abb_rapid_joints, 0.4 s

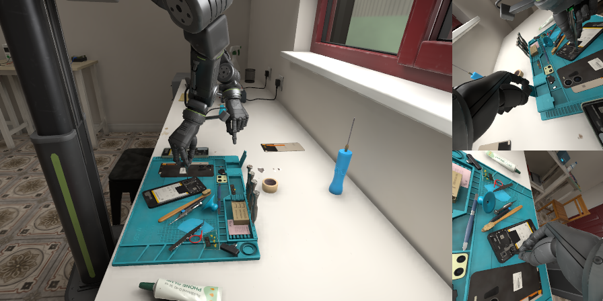R joints 54 38 -120 95 -110 69 29, 256 -229 821, 4 14 -99, -78 -62 -12, 1, tips 14 32 105, 20 44 106, 6 48 105, -8 35 51, -18 34 46. L joints 58 -2 -120 53 113 -18 -45, 421 -119 842, -6 0 -100, -13 99 1, 0, tips 28 -65 79, 24 -89 104, 5 -33 54, -8 -32 49, -18 -31 46. Torso joints 925. Base. Camera 189 -866 1180, 24 86 -45, 96 -26 2
T_ROB_R: MoveAbsJ [54.2,38.1,-120.2,94.7,-109.6,68.7,29.3], vmax, fine, tool0;
T_ROB_R: g_MoveTo 1.1;
T_ROB_R: Set_thumb [14.4,32.3,104.7];
T_ROB_R: Set_index [19.7,43.7,105.5];
T_ROB_R: Set_middle [5.5,48.1,105.3];
T_ROB_R: Set_ring [-8.5,35.1,50.9];
T_ROB_R: Set_little [-18.3,33.7,46.0];
T_ROB_L: MoveAbsJ [58.3,-2.3,-119.9,52.9,113.2,-18.3,-44.6], vmax, fine, tool0;
T_ROB_L: g_MoveTo 0.0;
T_ROB_L: Set_thumb [27.7,-65.2,79.1];
T_ROB_L: Set_index [23.6,-89.1,104.2];
T_ROB_L: Set_middle [4.6,-33.4,53.7];
T_ROB_L: Set_ring [-7.9,-31.7,49.4];
T_ROB_L: Set_little [-18.2,-31.3,46.2];
Set_torso [924.7];
Set_base [0.0,0.0,0.0];

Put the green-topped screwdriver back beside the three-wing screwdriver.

T_ROB_R: MoveAbsJ [53.4,38.9,-118.8,93.8,-107.6,67.5,31.1], vmax, fine, tool0;
T_ROB_R: g_MoveTo 0.0;
T_ROB_R: Set_thumb [14.9,37.1,103.2];
T_ROB_R: Set_index [19.4,42.4,105.1];
T_ROB_R: Set_middle [5.0,44.7,104.0];
T_ROB_R: Set_ring [-8.6,35.1,50.5];
T_ROB_R: Set_little [-17.4,33.7,45.2];
T_ROB_L: MoveAbsJ [58.2,-2.3,-119.9,52.8,113.3,-18.4,-44.7], vmax, fine, tool0;
T_ROB_L: Set_thumb [27.7,-65.3,78.9];
T_ROB_L: Set_index [24.0,-92.3,102.3];
T_ROB_L: Set_middle [4.6,-33.4,53.6];
T_ROB_L: Set_ring [-7.9,-31.8,49.3];
T_ROB_L: Set_little [-18.1,-31.3,46.1];
